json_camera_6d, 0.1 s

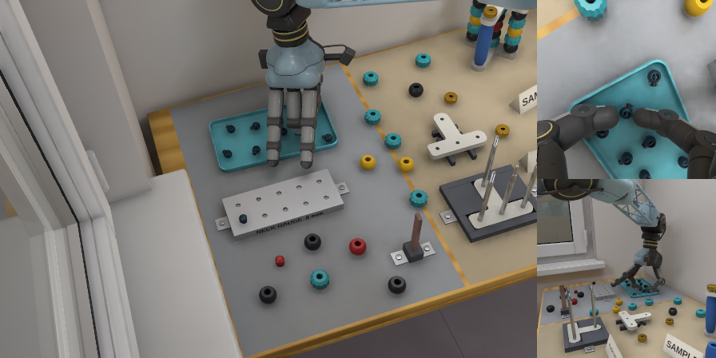R 74 -106 1255, 20 74 64, -29 67 -68, 14, tips 0 -20 158, 30 124 158, 0 17 160, -30 124 158. Base. Camera 1715, -8 -62 -78
{"arm": {"position": [0.074, -0.106, 1.255], "rotation": [0.936, 0.052, -0.348, -0.290, 0.673, -0.681], "gripper": 0.014, "thumb": [0.000, -0.020, 0.158], "index": [0.030, 0.124, 0.158], "middle": [0.000, 0.017, 0.160], "ring": [-0.030, 0.124, 0.158]}, "base": [0.000, 0.000, 0.000]}

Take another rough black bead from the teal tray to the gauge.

{"arm": {"position": [0.074, -0.107, 1.254], "rotation": [0.936, 0.053, -0.348, -0.290, 0.674, -0.679], "gripper": 0.013, "thumb": [0.000, -0.019, 0.158], "index": [0.030, 0.125, 0.157], "middle": [0.000, 0.016, 0.160], "ring": [-0.030, 0.125, 0.157]}, "base": [0.000, 0.000, 0.000]}
